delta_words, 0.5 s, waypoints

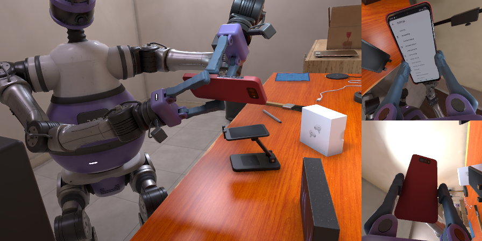R 49 160 559, 93 -31 -18, 36 78 51, 78. L 68 139 576, -43 63 -65, -36 -78 -52, 58. Camera 360, -3 36 93, 100 9 0

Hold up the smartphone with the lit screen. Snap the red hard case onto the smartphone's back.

R left 5 down 6 near 4 tipnear 1 ccw 1 tipright 1 close 10 L left 2 down 3 away 1 tipaway 0 open 1
